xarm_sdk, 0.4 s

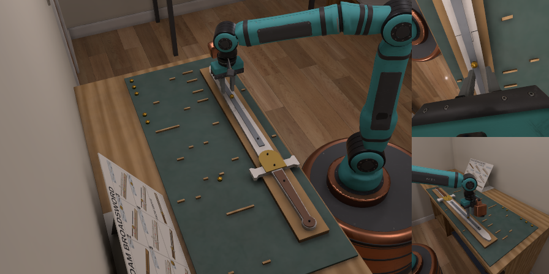R 592 -148 83, 0 0 -100, 98 19 0, 25. Base. Camera 812 1183 1167, -7 -71 -70, -99 15 -5
arm.set_servo_cartesian([591.5, -148.1, 82.7, 179.7, 0.0, 101.0])
arm.set_gripper_position(191)
base.move(0.0, 0.0, 0.0)

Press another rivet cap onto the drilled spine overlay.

arm.set_servo_cartesian([686.7, -206.5, 93.5, 179.8, -0.1, 101.0])
base.move(0.1, 0.0, 0.0)
